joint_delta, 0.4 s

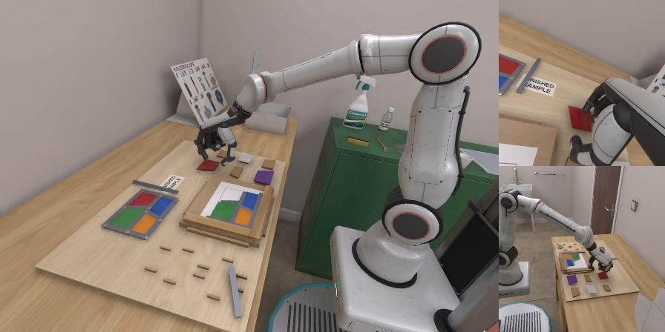R joints 21 8 109 3 36 -19, 625 -159 55, -5 11 -99, 95 -30 -8, 36, tips 22 26 165, 21 107 166, 9 62 105, -14 57 94, -31 55 84. Torso joints 401. Base. Camera 391 541 484, 13 -85 -51, -97 -22 12

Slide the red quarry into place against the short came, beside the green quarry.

R565558451723551113501t500500500i500500500m499500499r500500500l500500500 B500500500
